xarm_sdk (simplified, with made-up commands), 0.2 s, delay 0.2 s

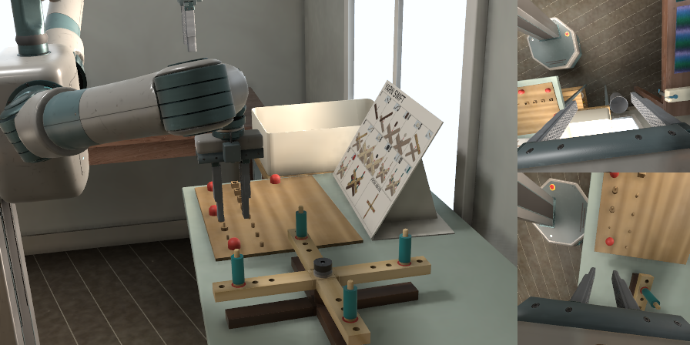R 426 -238 124, 0 -1 -100, 100 1 0, 40. L 425 541 345, 0 0 -100, 0 100 0, 128. Base. Camera 267 -1494 673, 16 93 -34, 98 -18 -4
right.set_servo_cartesian([426.4, -238.0, 123.8, -180.0, 0.6, 90.4])
right.set_gripper_position(264)
left.set_servo_cartesian([424.6, 541.3, 344.8, -180.0, -0.1, -179.9])
left.set_gripper_position(850)
base.move(0.0, 0.0, 0.0)

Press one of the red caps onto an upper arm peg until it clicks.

right.set_servo_cartesian([434.3, -164.2, 75.9, -180.1, 0.0, 90.4])
left.set_servo_cartesian([424.5, 542.1, 344.4, -179.9, 0.0, -179.9])
base.move(0.0, -0.2, 0.0)
